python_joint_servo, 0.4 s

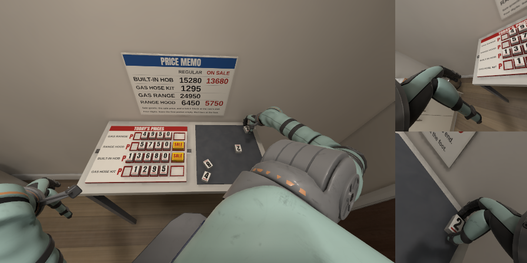R joints -31 55 23 86 68 -46 26, 237 -678 28, 0 1 -100, 82 -58 0, 48, tips 12 9 105, 18 69 105, 3 70 105. L joints 26 -7 -20 130 57 -165 92, 396 81 218, 0 0 -100, -100 0 0, 81, tips 13 10 103, 18 -89 104, 3 -90 105. Torso joints 305. Base. Head -47 47. Camera 79 -61 631, 42 -50 -76, -73 -69 5
right.servo_j([-0.540, 0.964, 0.408, 1.506, 1.186, -0.801, 0.450])
right.gripper.move(0.048)
right.move_thumb(0.012, 0.009, 0.105)
right.move_index(0.018, 0.069, 0.105)
right.move_middle(0.003, 0.070, 0.105)
left.servo_j([0.455, -0.126, -0.355, 2.277, 1.002, -2.873, 1.598])
left.gripper.move(0.081)
left.move_thumb(0.013, 0.010, 0.103)
left.move_index(0.018, -0.089, 0.104)
left.move_middle(0.003, -0.090, 0.105)
torso.move(0.305)
base.move(0.000, 0.000, 0.000)
head.move(-0.816, 0.813)

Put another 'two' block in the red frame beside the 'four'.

right.servo_j([-0.529, 0.957, 0.397, 1.490, 1.179, -0.790, 0.437])
right.gripper.move(0.036)
right.move_thumb(0.013, 0.016, 0.105)
right.move_index(0.018, 0.063, 0.105)
right.move_middle(0.003, 0.064, 0.105)
